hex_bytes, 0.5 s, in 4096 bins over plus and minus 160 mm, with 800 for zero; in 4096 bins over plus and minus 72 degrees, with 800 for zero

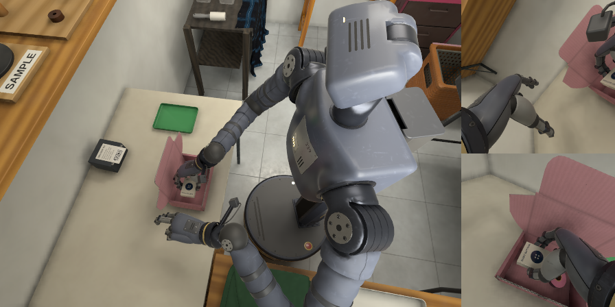R -204 933 303, -6 94 -34, -99 0 17, 49, tips 15 13 124, 24 78 125, 6 78 125, -10 42 56, -22 42 51. L -196 775 118, -50 87 -6, 81 44 -38, 96, tips 15 12 123, 24 -105 124, 6 -106 125, -9 -40 67, -21 -39 60. Base. Camera 1031, -4 90 43, 100 4 0

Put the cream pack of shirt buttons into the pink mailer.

717806A88800800800A3F80080080080080080080080080080680E7F6800800800800800800800800800000800800800800800800800800800800800800800800800800800800
